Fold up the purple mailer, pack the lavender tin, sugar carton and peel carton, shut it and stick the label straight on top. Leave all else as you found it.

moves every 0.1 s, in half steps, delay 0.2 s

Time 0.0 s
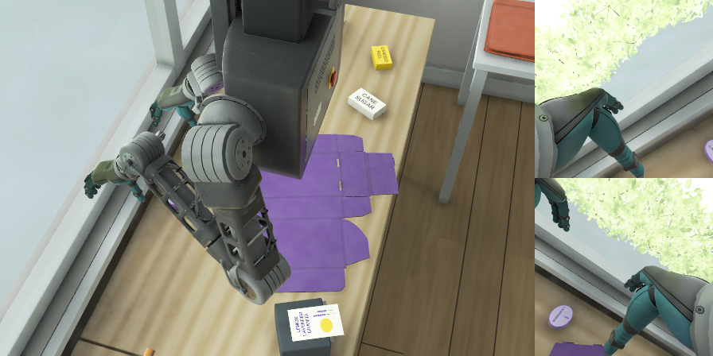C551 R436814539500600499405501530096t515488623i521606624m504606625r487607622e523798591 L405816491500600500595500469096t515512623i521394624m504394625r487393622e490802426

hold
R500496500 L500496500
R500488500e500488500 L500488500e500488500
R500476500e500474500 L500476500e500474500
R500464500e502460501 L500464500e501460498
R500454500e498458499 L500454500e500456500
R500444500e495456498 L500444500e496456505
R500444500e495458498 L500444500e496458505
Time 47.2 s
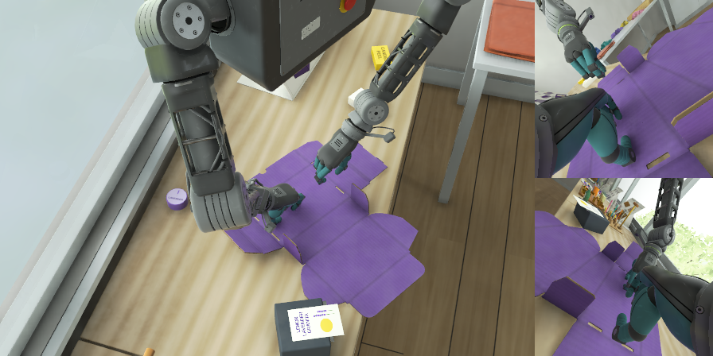C551 R533846529485599498424487436022t517522606i517572607m506544574r490540566e601732581 L505862504502599513424510436021t517478606i517428607m506456574r490460566e474746430

R495522609
R497536604
R498544587
R498550569
R496556542
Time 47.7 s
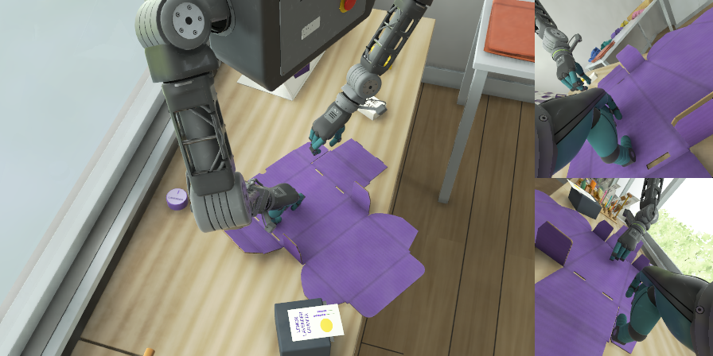C551 R532852553485599499424487436022t517522606i517572607m506544574r490540566e592731602 L505862504502599513424510436021t517478606i517428607m506456574r490460566e474746430

R496550524
R499530508
hold
hold
hold
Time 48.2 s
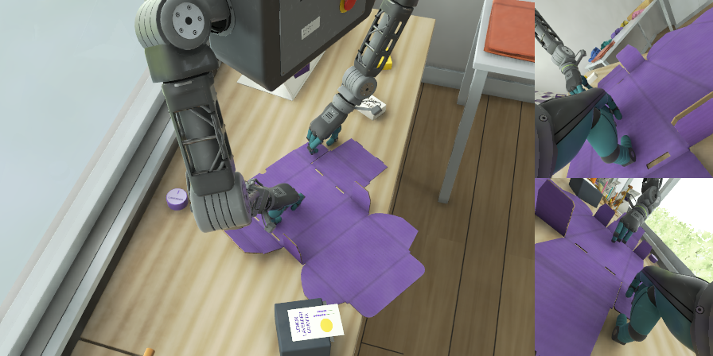C551 R531862559485599498424487436022t517522606i517572607m506544574r490540566e584736603 L505862504502599513424510436021t517478606i517428607m506456574r490460566e474746430

R500500500
R495504498501502498500
R490506493
R487506490
R490504493
hold
R495498496t500501501
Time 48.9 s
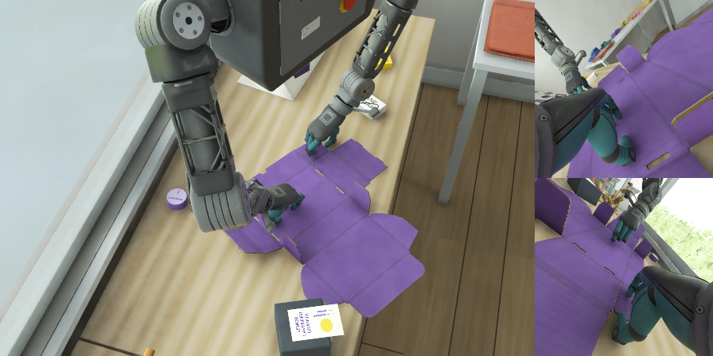C551 R529862558486599499424488437022t517521606i517572607m506544574r490540566e584737602 L505862504502599513424510436021t517478606i517428607m506456574r490460566e474746430

R495492496
R494482495
R490472493
R487466490t500503499 Lt501503503
R481462483
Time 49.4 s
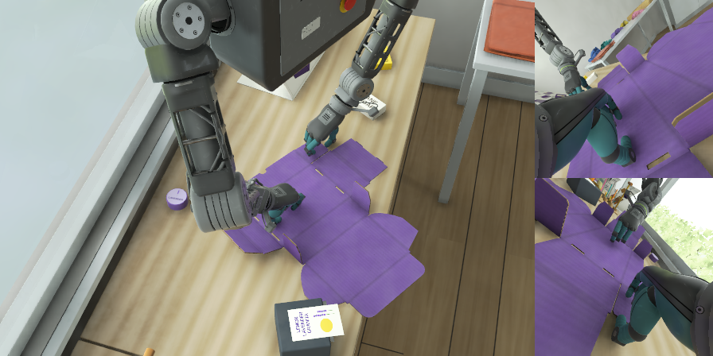C551 R529860557486599499424489437024t517520608i517572607m506544574r490540566e586735603 L505862504502599513424510436021t517478606i517428607m506456574r490460566e474746430

R479460479t499504498
R475460478t499505498
R477466479t500506498
Rt501506498 Lt502502503
R490494493t501506498
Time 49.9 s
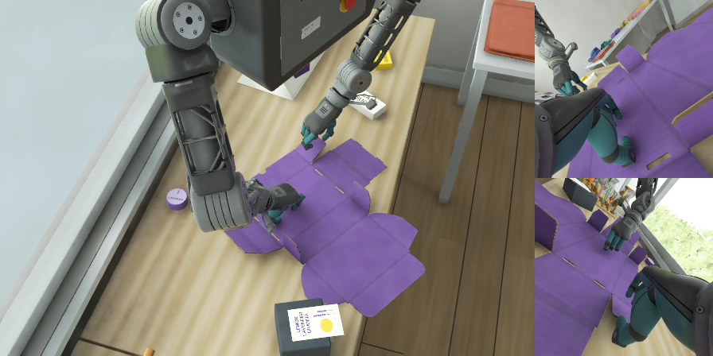C551 R526851555486599499423489437024t516519607i517572607m506544574r490540566e590731603 L505862504502599513424510436021t516479605i517428607m506456574r490460566e474746430

Rt501506499
R495502496t501505500
hold
R500502500t501504501 Lt502502503
R517496512499498502500
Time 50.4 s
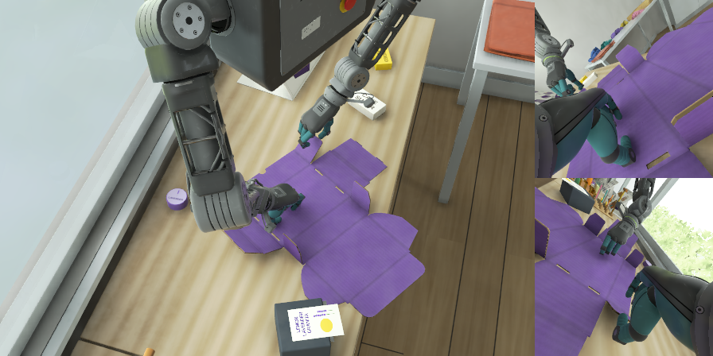C551 R525849554486599499423489437021t516522605i517572607m506544574r490540566e590731603 L505862504502599513424510436021t517478605i517428607m506456574r490460566e474746430

R531498525t501503501
R531520534498498504500t501500501 Lt501502504
R521544531496498505500t500497501
R514558528495500506500t500496500
R512554523496500505500
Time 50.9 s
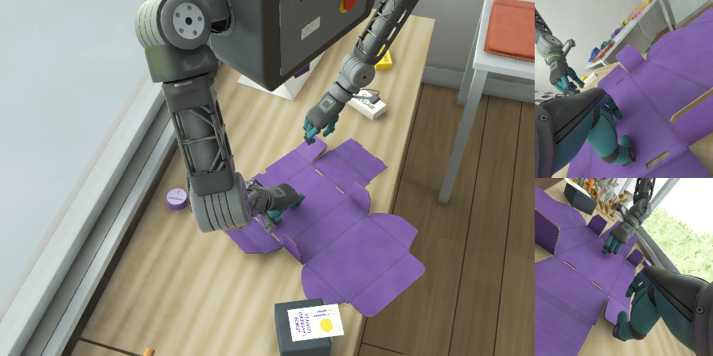C551 R529851558484599498424486436018t517525606i517572607m506544574r490540566e588730606 L505862504502599513424510436020t516478605i517428607m506456574r490460566e474746430

R501538507497500503500
R483518490 Lt502503504
R467504470501500498500
R459492464503500497500
R461470465
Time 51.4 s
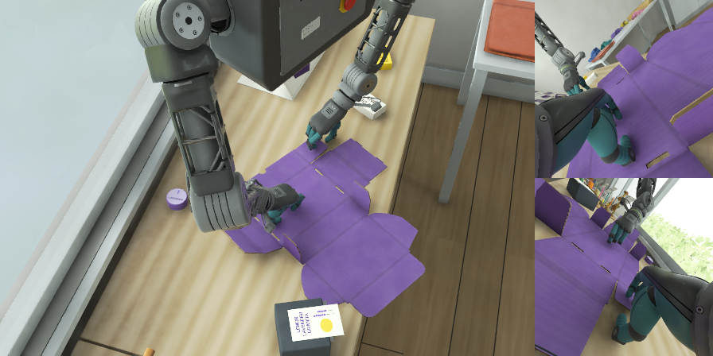C551 R527861559481598495425482436022t517522606i517572607m506544574r490540566e582737604 L505862504502599513424510436020t516478605i517428607m506456574r490460566e474746430

R468450473499500502500
R467446472497500503500
R457458463496500505500
R448476455496500505500t499501500
R444494453496500505500
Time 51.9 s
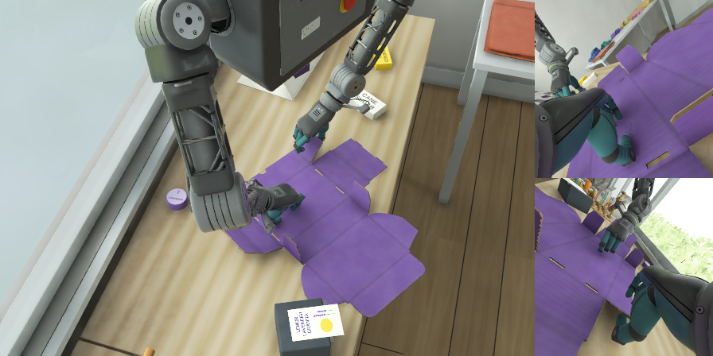C551 R519852551481598495425482436022t517521606i517572607m506544574r490540566e585735603 L505862504502599513424510436020t517478605i517428607m506456574r490460566e474746430

R446516454496500505500
R454534462496500505500t500501500
R465544471496500505500
R476544480
R489528491499500502500 Lt502504504
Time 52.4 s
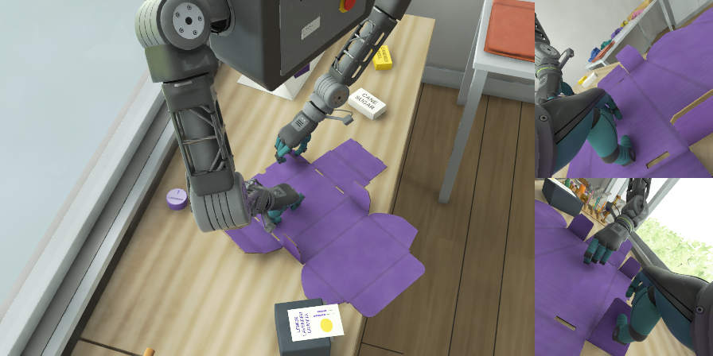C551 R505855540476597491426476437022t516522606i517572607m506544574r490540566e577744597 L505862504502599513424510436020t517478605i517428607m506456574r490460566e474746430

R505506494
R535478485508500493500
R562456473514500484500
R582448473514500484500 Lt501504504
R586456488509500491500
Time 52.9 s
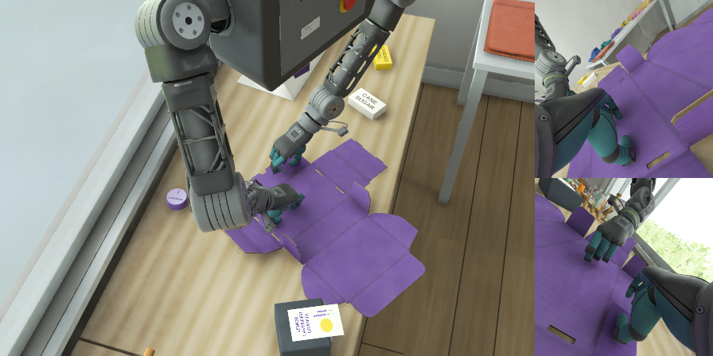C551 R507856536478597493425479437021t516522606i517572607m506544574r490540566e582744592 L505862504502599513424510436021t517478605i517428607m506456574r490460566e474746430

R593466502504500495500
R599476514
R599488524 Lt501503504
R595498533
R593510542
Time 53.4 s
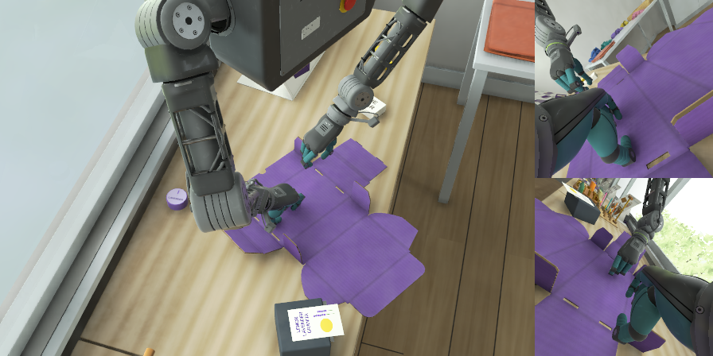C551 R533846536485599498424487436021t516522606i517572607m506544574r490540566e599730590 L505862504502599513424510436021t516478605i517428607m506456574r490460566e474746430

R591518547
R587524550
R580528547
R565534540
R548540530 Lt502503504
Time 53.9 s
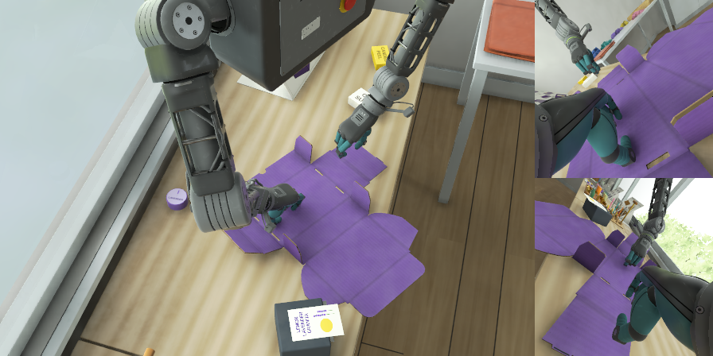C551 R553850547485599498424487436021t516522606i517572607m506544574r490540566e602724594 L505862504502599513424510436021t516478605i517428607m506456574r490460566e474746430

R528550517
R512550508
R501532503
hold
hold
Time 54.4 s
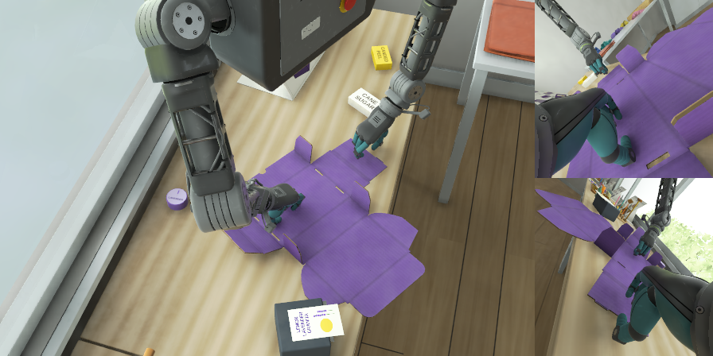C551 R562861552484599498424487436021t516522606i517572607m506544574r490540566e598731592 L505862504502599513424510436021t517478605i517428607m506456574r490460566e474746430

hold
R500500500
R499504497
R494508493503500499500
R491508490
R488506488
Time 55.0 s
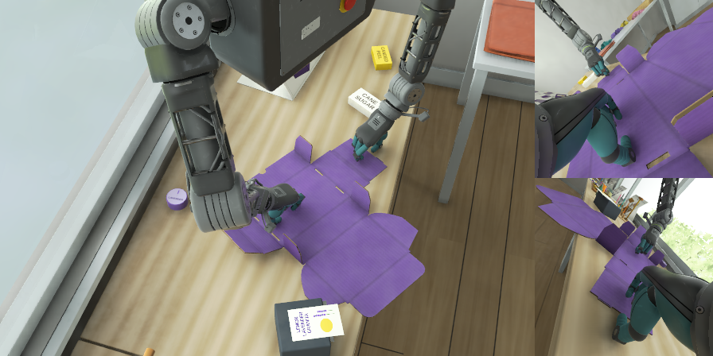C551 R562862551485599499424488436021t516522606i517572607m506544574r490540566e598731591 L505862504502599513424510436021t517478605i517428607m506456574r490460566e474746430

R493504492t501500501
R496502498
R496496498
R495490496
R493478492
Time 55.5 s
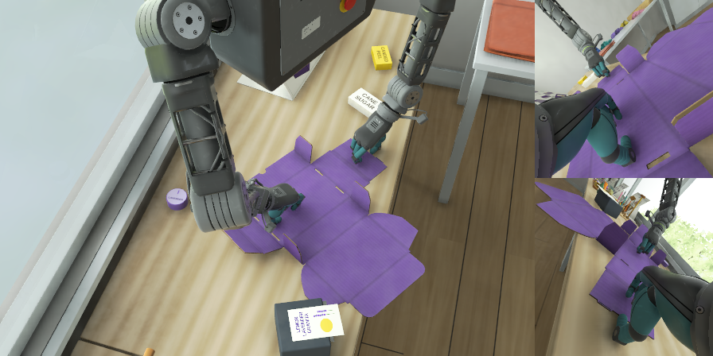C551 R561862550486599500424489436022t516522606i517572607m506544574r490540566e598731590 L505862504502599513424510436021t517478605i517428607m506456574r490460566e474746430

R490468489
R485462485
R479458479
R473458477t501504498
R472460474t501505497 Lt501502504
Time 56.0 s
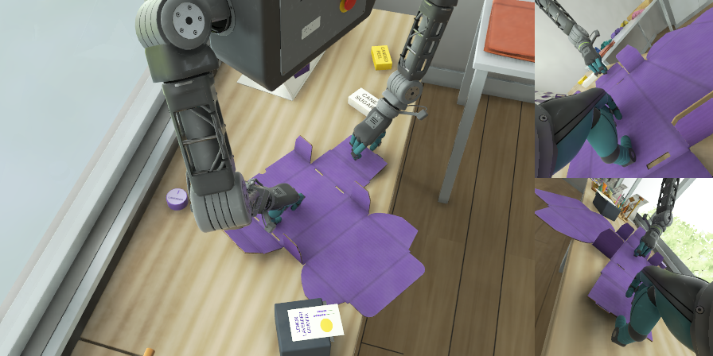C551 R559855549486599500424489436025t517519608i517572607m506544574r490540566e602726592 L505862504502599513424510436021t517479606i517428607m506456574r490460566e474746430

R477472479
R485486485t500506497
Rt501506498
Rt501505499
hold
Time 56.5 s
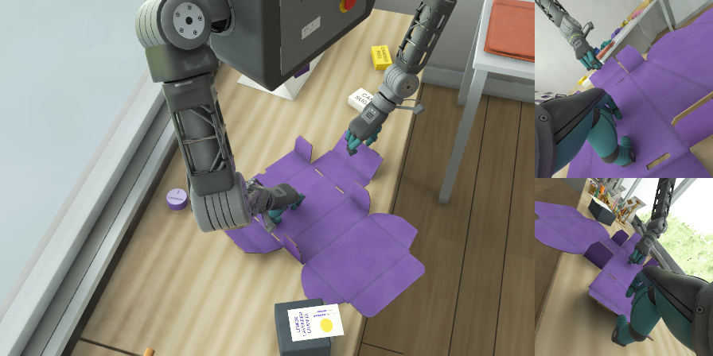C551 R556849546486599500424489436022t516521605i517572607m506544574r490540566e604722593 L505862504502599513424510436021t516479606i517428607m506456574r490460566e474746430

Rt502504500 Lt502501503
R502498501497500501500t502504501
R518492514497500503500t502503501
R529502528497500503500t501501501
R534528533497502503500t499497501
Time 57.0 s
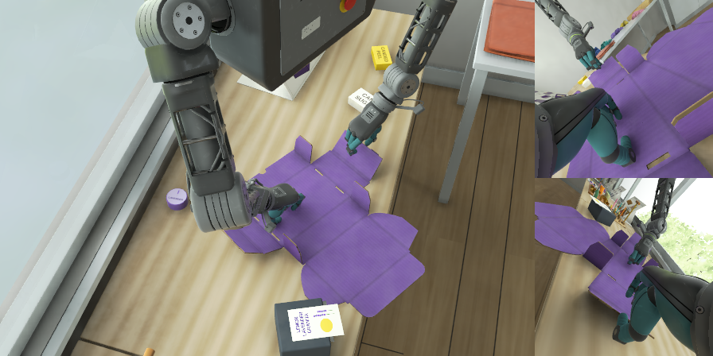C551 R557848547485599499424487436018t518525605i517572607m506544574r490540566e604721594 L505862504502599513424510436020t517477605i517428607m506456574r490460566e474746430

R523554528496502505500
R518566523495500506500
R512556518496500505500
R498534504t500499500
R482512486499500502500 Lt501503504
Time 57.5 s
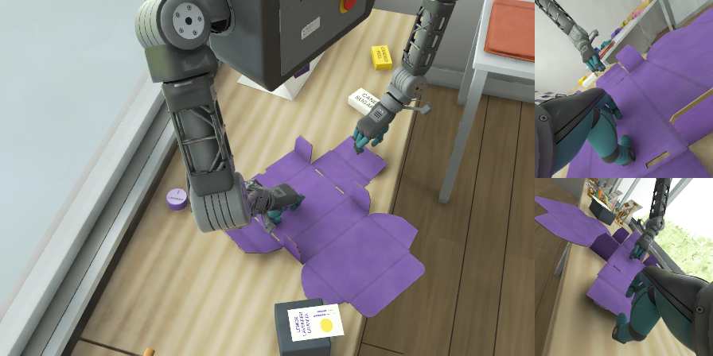C551 R562859553480598495425482437021t517523606i517572607m506544574r490540566e598730593 L505862504502599513424510436020t517477605i517428607m506456574r490460566e474746430

R466502469498500504500
R459484464496500505500
R467454472
R478426481
R473414477 Lt502504504
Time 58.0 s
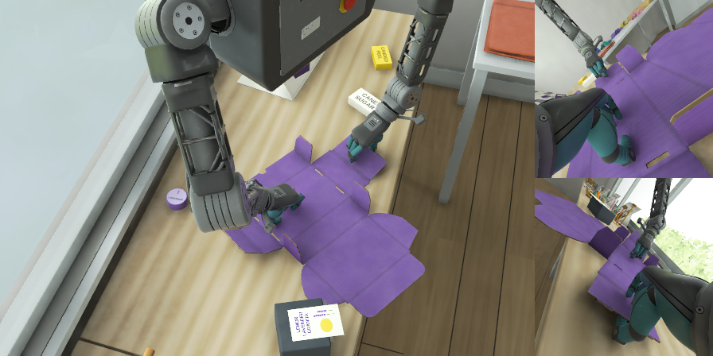C551 R555859547478597493425478438022t517522606i517572607m506544574r490540566e598731592 L505862504502599513424510436020t516477605i517428607m506456574r490460566e474746431

R462414468
R454424460
R448436455
R441450452
R440464449
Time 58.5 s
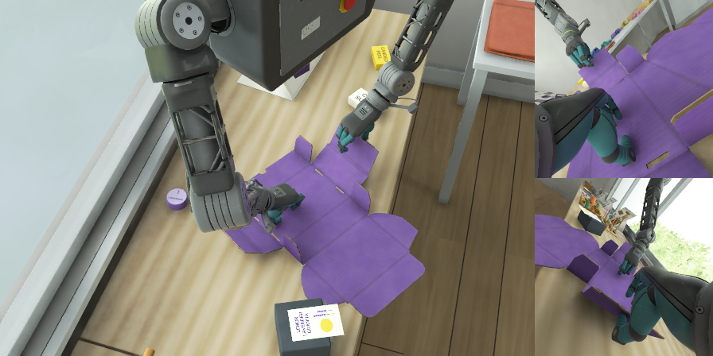C551 R546839540478597493425479438022t517521607i517572607m506544574r490540566e605720594 L505862504502599513424510436021t517478605i517428607m506456574r490460566e474746430

R440476449
R454474460501498498500
R484460482504498495500t500501499 Lt501504504
R513444501506500492500 L502498501
R525438509508500493500 L504476502
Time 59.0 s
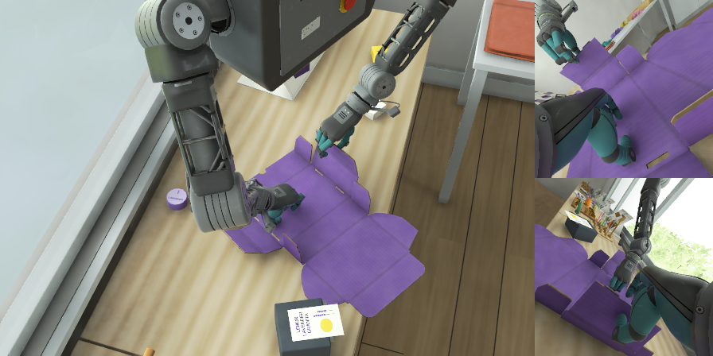C551 R533830529479598493425480437022t517521607i517572607m506544574r490540566e607721588 L505862504502599513424510436021t517478605i517428607m506456574r490460566e474746430

R518448508507500494500t499501500 L505452504t501503503
R507472503504500495500t500500501 L504438506t500499499
L504446506t499497497
L501472503
hold
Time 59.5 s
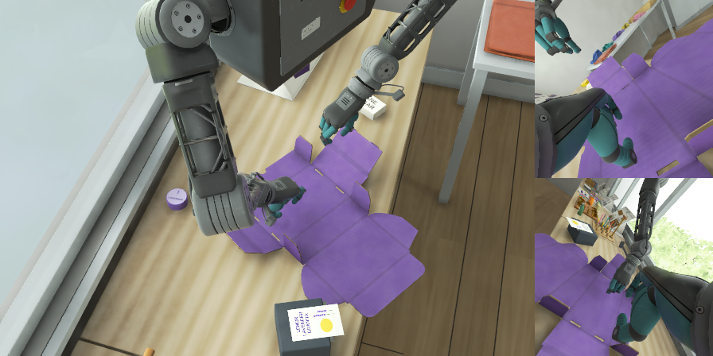C551 R537819530485599498424487436021t517522606i517572607m506544574r490540566e613711586 L506852505503599513424511436023t517481608i517428607m506456574r490460566e477741425

hold
L500500500
hold
R501494498 L500494500
R500484500e500484500 L500484500e498486499
R500480500e500478500 L500480500e497478501
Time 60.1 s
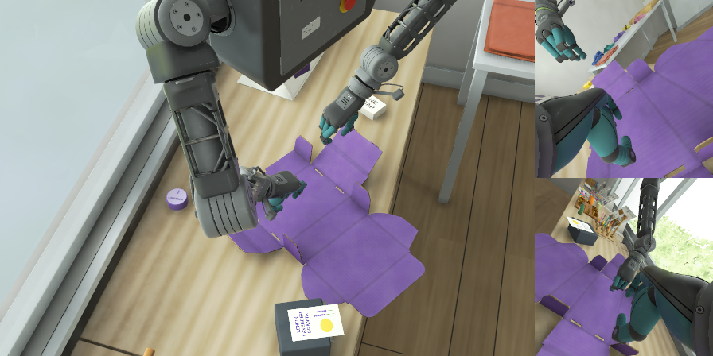C551 R537818530485599498424487436021t517522607i517572607m506544574r490540566e613711586 L506849505503599514424511436021t517479606i517428607m506456574r490460566e477741424

R499486502 L500486500e497484503
R500498500
hold
hold
hold
Li500499501
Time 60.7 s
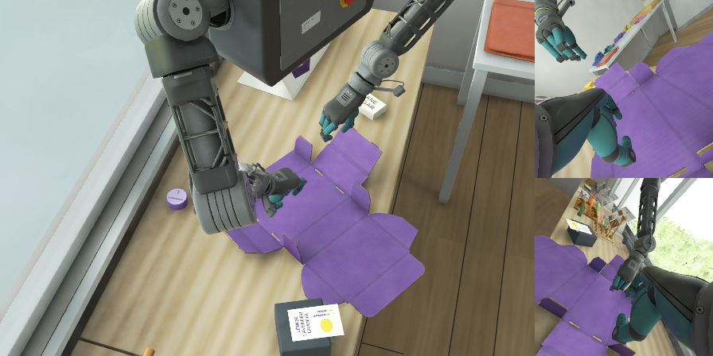C551 R537816530485599498424487436021t517522607i517572607m506544574r490540566e613708586 L506847505503599514424511436022t517478607i517427608m506456575r490460566e477738424

Lt501503507i499494509m500500508r500501503
Lt502514515i500482516m498491528r500501519
Lt500525516i502472514m498465545r498479547
Lt500528509i505478507m498441539r497444551
Lm500456521r498440533
Lt498508499i503495499m501474503r500455507
Lt498503499m500488499r500481498
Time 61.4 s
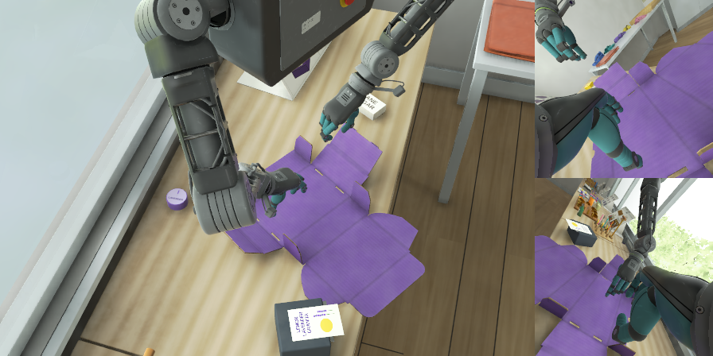C551 R537816530485599498424487436021t517522607i517572607m506544574r490540566e613708586 L506847505503599514424511436093t518509624i520397625m504405626r487413624e477738424

Lr500492498
Ri500500501 Li500499500m500496500
Rt500497505i499504507m500499506r500500501
Rt501488514i500515516m499503523r500498515
Rt500476516i501526515m498526543r498510540
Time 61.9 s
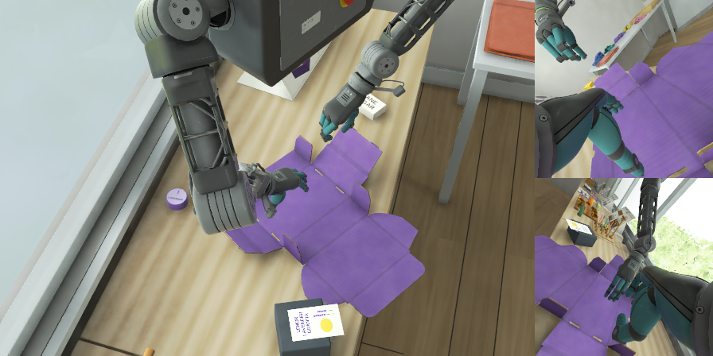C551 R537816530485599498424487436022t517521608i516573610m506543576r490540566e613708586 L506847505503599514424511436096t516512623i521394624m504394625r487394622e477738424

Rt499471510i503524508m498550542r496549553
Rt500480503i505513502m499557525r496566537
Rt498491500i504506500m500532507r499553512
Rt498496499i502503499m500517499r501522499
Rm500506499r501508498
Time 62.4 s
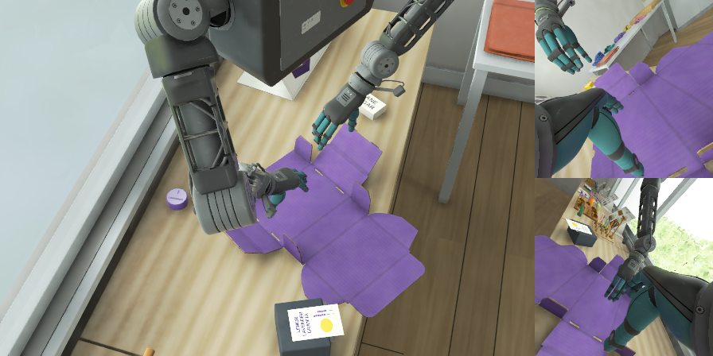C551 R537816530485599498424487436096t517490624i521604625m504600626r486599623e613708586 L506847505503599514424511436096t516512623i521394624m504394625r487394622e477738424

hold
R505514494505498504500t500511501i500491500m500488500r500490499 L488488503494500493500t499484501i500514501m500511500r500511500
R514542482515496511500t500516501i500490500r500488500 L460464506483498479500t499483501i500516501m500512500r500512500
R525562468525494518500t500515501i500490500m500488500r500488500 L434446510474498469500t500485501i500513500m500512500r500511500
R534564458528494521500t500512500i500491499m500488500r500487500 L422444513472500465500t500487500i500511500m500512500r500512500
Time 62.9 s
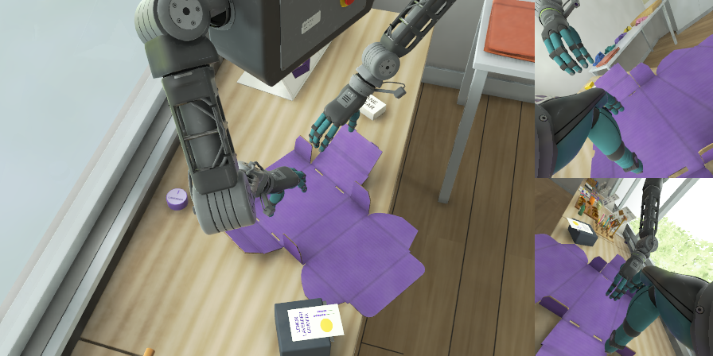C551 R538819529481598502425487435082t515498624i521594626m504596625r487597621e614709581 L503844506509599509425513435079t515499624i521407626m504403625r488403622e475738424

R544552452529494519500t500513500i500489500m500488500r500488500 L424456519469500466500t500486500i500513500m500512500r500512500
R551542444529494519500t500513500i500489500m500488500r500488500 L425474530466496469500t500488500i500512500m500512500r500512500
R555532435529494519500t501500500i500497500m500496500r500494500e490498395 L425492535462494472500t500497500i500505500m500512500r500511500
R558530434529494519500t501507500i500496500m500498500r500494500e483506420 L427506542459494473500t500498500i500504500m500505500r500505500
R556528439529494519500t500501500i500496500m500496500 L424514547461494474500t500498500m500505500r500504500
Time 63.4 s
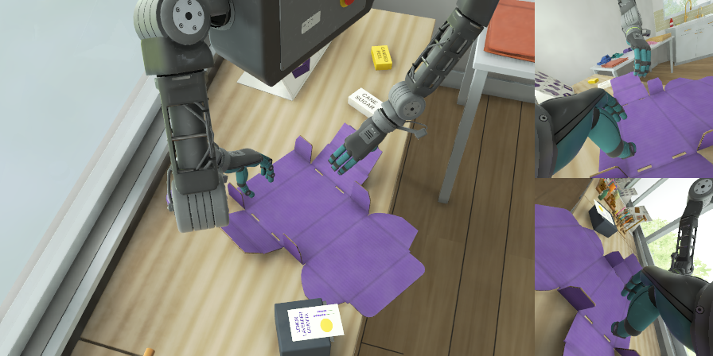C551 R549832515462589526431491428052t515514625i521581626m504580625r487579622e614710551 L483835511538590479431513429045t515483624i521423625m504423625r488422622e462746432

R557528436529492519500t500503500i500495500m500495500r500496500 L424518552460492476500t500494499i500504499m500501499r500502500
R559528432529492519500t500503500i500498500m500499500 L426518548460492476500t500499500i500501500m500502500
R558530434529494519500t501516497i500491499m500497499 L426520548460494476500t500495499i500504500m500502500
R545524448524496515500t500503500i500497500m500498500 L438516540468494479500t500502501i500499501m500501501
R524512471t499497500i501500500 L466508522i500499500
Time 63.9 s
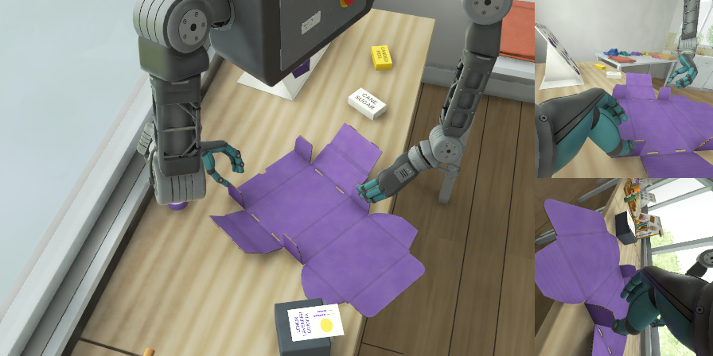C551 R562838501447574542436497423038t516522624i521574625m504576625r487575622e605717533 L467838521556570457436503423038t515479624i521427625m504426625r488425622e448755458

Ri500503500
R505500498i500502500 Lt500501500
Rt500499500 L500500500
hold
hold
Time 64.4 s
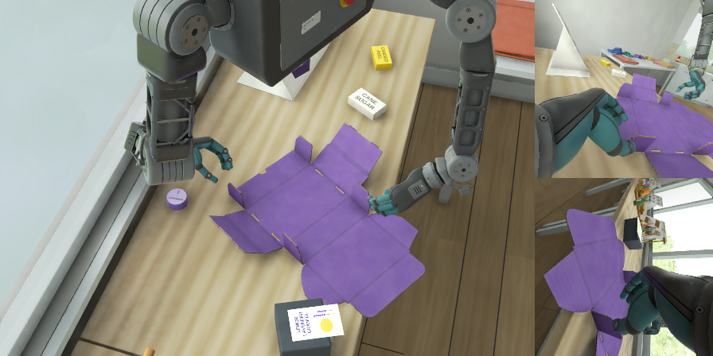C551 R565839497444569545437500422040t515519624i521574625m504574625r487575622e601721530 L463839524560564453438500422040t515481625i521426625m504426626r488425622e445756465

L502502501
hold
hold
hold
R491514511t500505500i500495500m500495500r500495500 L508508493t500494500i500504500m500506500r500505500
R479526521 L515518485
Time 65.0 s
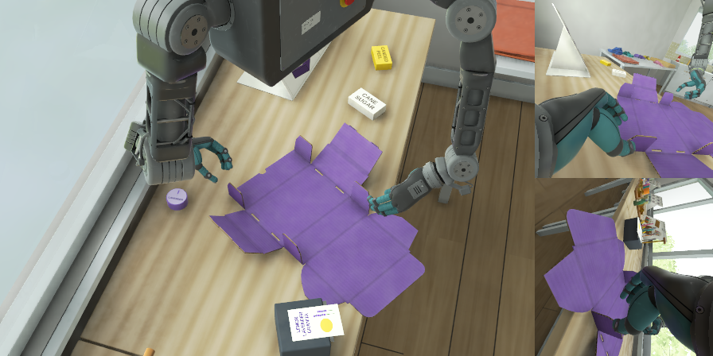C551 R565839497444570545437500422040t515520624i521574625m504574625r487575622e601721530 L463839524560564453438500422040t515481625i521426625m504426626r488425622e445756465

R473534527i500495500m500495500r500495500 L522524481i500504500m500506500r500505500
R475534526t500504500i500496500m500496500r500496500 L519524482t500496500i500504500r500505500
R475536526t500499500i500499500m500499500 L520526480t500496499i500501500m500502499
R475534526t501508498i500495499m500498499 L520524480t501489497i500505499m500504498r500502500
R475534526t500502500i500499500m500499500 L520524480t500497500i500501500m500501500
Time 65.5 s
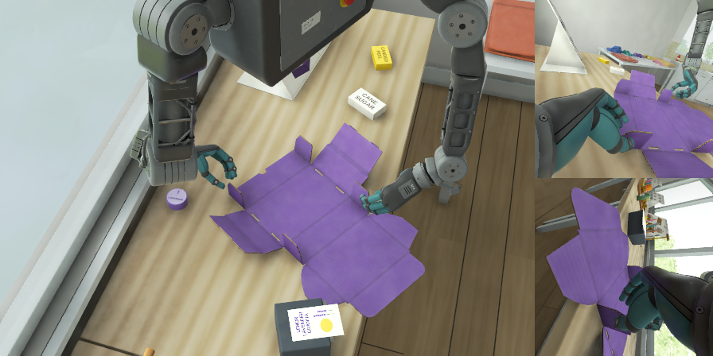C551 R559847503444570545437500422027t515525624i521568625m504567625r487568622e597727532 L467844520560564453438500422026t515473624i521432625m504433625r488433622e447756465

R478532525t500506499i500496499m500498499r500495500 L519522482500502500500t501494499i500504500m500502500r500505500
R484520517t499500501i500497500m500497500 L512516488t499500502m500503501
Rt500502501m500496501r500495500 Lt500499501i500504500m500504500r500506500
R502500501t500502501i500498501m500497501r500495500 Lt499499501i500504500m500504500r500506500
Rt500504500i500497500m500496500r500495500 Lt500495500i500504500m500505500r500506500
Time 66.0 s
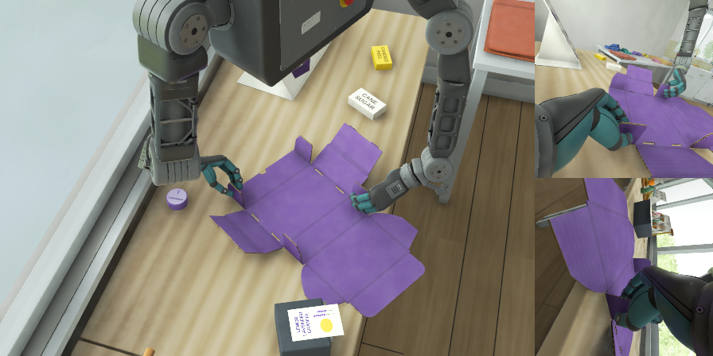C551 R554853508444570545437500422019t515530624i521563625m504564625r487562622e593732535 L471849516560564452437500422015t515467624i521437625m504438625r488438622e448756465

Rt500505500i500496500m500494500r500495500 Li500504500m500505500r500506500
Rt500505500i500495500r500495500 Lt500495500i500504500m500505500r500506500
Rt500504500i500496500m500495500r500495500 Lt500500499i500504500m500505500r500501499
Rt500505500i500495500m500494500r500495500 Li500504500m500505500
Rt500505500i500495500m500494500 Li500504500m500504500
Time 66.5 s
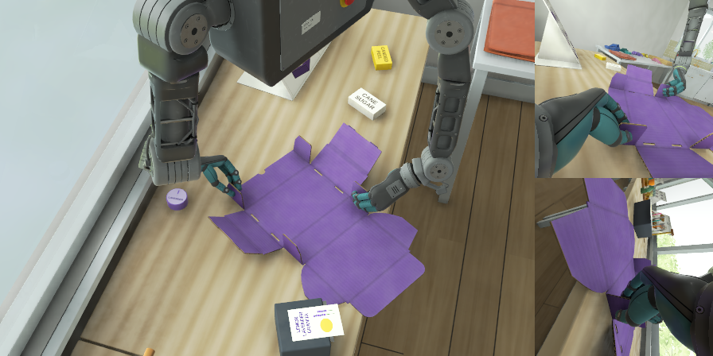C551 R555853508444570545437500422006t515536624i521557625m504557626r487554622e593732535 L471849516560564452437500422005t515464625i521443625m504445625r487444623e448756465

Rt500505500i500495500 Li500505500m500501500
Rt501509496i500495497m500498498r500497500 Lm500501499
Rt502522490i499488494m500495496 Lt501486496i500506497m500504498r500501500
Rt504532483i499482491m501492495 Lt503475490i499511494m500508496r500503499
R500500500498500499500 L500498500t504469485i499514492m501511494r501505498
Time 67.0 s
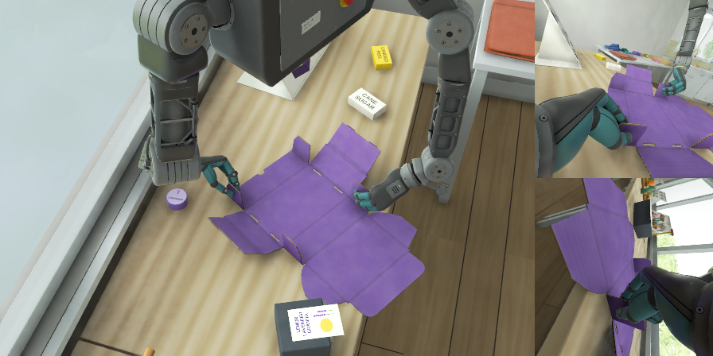C551 R555853508444570545437500422000t516540624i521555625m504552625r487550622e593732535 L471849516560564452437500422001t515464624i521450625m504447625r487444622e448756465

R497494503491500491500t504529485i500480491m501491495r501494497 L504494495507500508500r501505498
R491488509480500482500r501495498 L509490489519500517500t504472487i500516492m501512494
R490482513467500472500t503528485r501497498 L517486481528500526500m499512494e537486413
R484480517460500467500 L521484479535500529500
R475480522455500464500 L521484479538500532500
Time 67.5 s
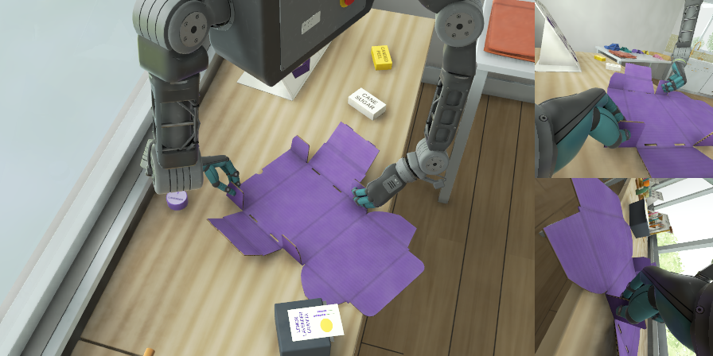C551 R554851509453581535437497422000t517541624i522554625m505551624r488547621e600727539 L472847514552575459437502423000t516461623i521449624m506448625r488446621e452755455

R472482523453502464500 L525486474540500533500
R472486525453502464500t501530484i498483492m500493497 L527490475540500533500m502509495
R472490523455500464500 L529494474539500531500
R472494525460500467500 L527498475536500527500t501473487i497519491
R474500524463502470500 L525502478533500524500
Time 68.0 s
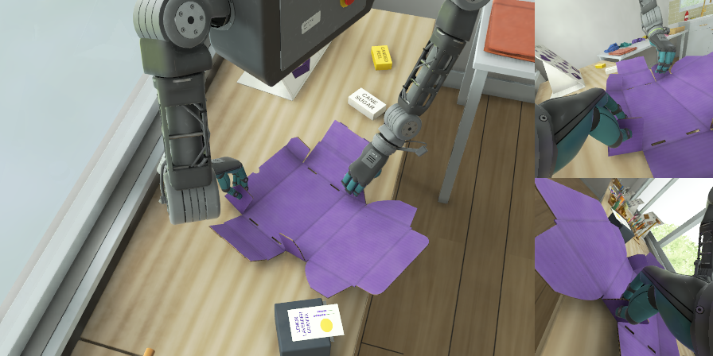C551 R550848512482598500435488425000t516539624i517551624m504551624r487549621e603728571 L477845510528595489435510424000t517461623i522447625m503451625r488449620e462746432

R478502521466502474500 L527504479530502522500
R477504522466502474500t501533483i503486493m500494497e401532605 L524506480528502521500
R477506522468502475500e394528591 L522506481528500521500
R483508519478502481500e418520562 L517506486519500515500t500473487i497519490
Re455512528
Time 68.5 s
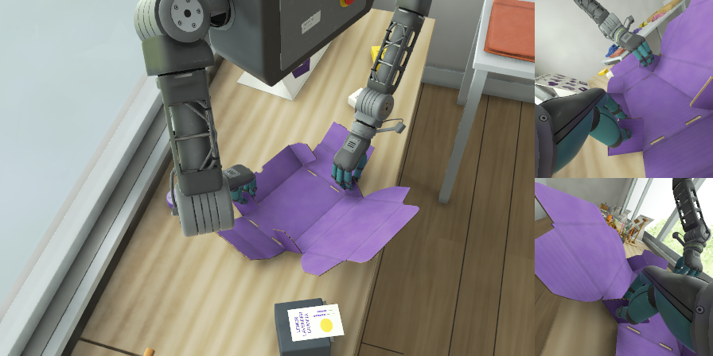C551 R547848516508595470431483430000t516539624i519551624m504551624r487550621e583736600 L481846506505599516433515428000t517461623i522448625m503451625r488449620e468738422

R490508507496500498500
L505504498
Rt500532484m501494498
R490508507
R491508505501498503500 L501504494501496498500t500473487
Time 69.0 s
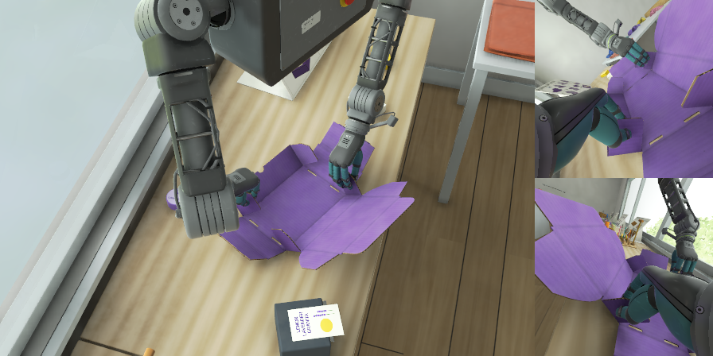C551 R547848517511594467431483430000t516540624i519552624m504551624r487550621e577737604 L481846505504598517432515428000t516460623i520447625m502450625r488449620e469737421

R495508498501486503500 L490508487501486498500
R493506497501480503500 L486510478502480501500t499474487m502510494
R485506504 L496512474503486503500
R482506512500496500500t499530484m500493496 L512516473507496508500m504513493r500504499
R483506514497500497500 L522518475517500516500e519488491
R477506516 L523520473524500526500e540486498
